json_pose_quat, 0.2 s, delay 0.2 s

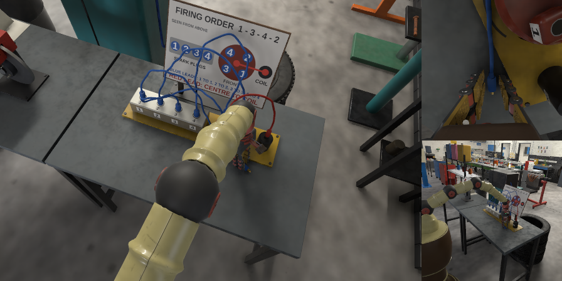R 786 -88 29, -7 -21 -98, 94 -34 1, 28. Base. Camera 323 -82 993, 46 13 -88, 39 -92 7
{"arm": {"position": [0.786, -0.088, 0.029], "rotation": [0.065, 0.815, 0.569, -0.088], "gripper": 0.028}, "base": [0.000, 0.000, 0.000]}

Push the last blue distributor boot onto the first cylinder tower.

{"arm": {"position": [0.785, -0.089, 0.023], "rotation": [0.065, 0.815, 0.569, -0.087]}}
